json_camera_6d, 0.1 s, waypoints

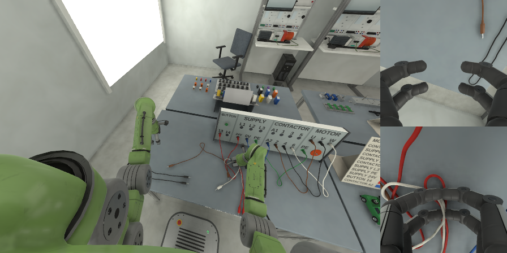R 315 241 833, -1 45 89, 100 -5 4, 0, tips 18 -7 129, 18 4 128, -18 8 131, -18 -8 131. L -205 68 767, 0 64 77, 13 76 -63, 46, tips 19 31 131, 18 -31 131, -18 -31 131, -18 31 131. Base. Head 14 50. Camera 1655, 0 -64 -77
{"right": {"position": [0.315, 0.241, 0.833], "rotation": [-0.060, -0.891, 0.450, 0.998, -0.047, 0.040], "gripper": 0.000, "thumb": [0.018, -0.007, 0.129], "index": [0.018, 0.004, 0.128], "middle": [-0.018, 0.008, 0.131], "ring": [-0.018, -0.008, 0.131]}, "left": {"position": [-0.205, 0.068, 0.767], "rotation": [0.991, -0.103, 0.085, 0.134, 0.765, -0.630], "gripper": 0.046, "thumb": [0.019, 0.031, 0.131], "index": [0.018, -0.031, 0.131], "middle": [-0.018, -0.031, 0.131], "ring": [-0.018, 0.031, 0.131]}, "base": [0.000, 0.000, 0.000], "head": [0.252, 0.875]}

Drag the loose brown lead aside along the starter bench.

{"right": {"position": [0.325, 0.260, 0.817], "rotation": [-0.083, -0.889, 0.450, 0.996, -0.066, 0.053], "gripper": 0.000, "thumb": [0.018, 0.000, 0.125], "index": [0.018, -0.006, 0.122], "middle": [-0.018, -0.006, 0.121], "ring": [-0.018, 0.006, 0.122]}, "left": {"position": [-0.207, 0.068, 0.767], "rotation": [0.991, -0.104, 0.085, 0.134, 0.765, -0.630], "gripper": 0.047, "thumb": [0.019, 0.031, 0.131], "index": [0.018, -0.031, 0.131], "middle": [-0.018, -0.032, 0.131], "ring": [-0.018, 0.032, 0.131]}, "base": [0.019, 0.015, 0.001], "head": [0.252, 0.875]}
